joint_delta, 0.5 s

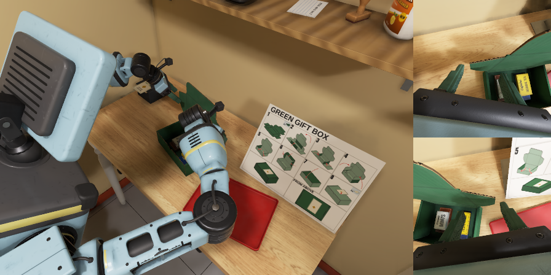R joints 119 21 -85 88 61 -74 56, 651 -38 199, 56 15 -81, 26 -97 0, 70. L joints 107 47 -68 90 69 -69 20, 675 257 197, 55 -21 -81, -36 -93 -1, 70. Torso joints 386. Base. Camera 199 -551 902, 43 54 -72, 78 -62 0

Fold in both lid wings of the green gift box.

R485492497470489523484500 L491482497472491513490500 B500500500
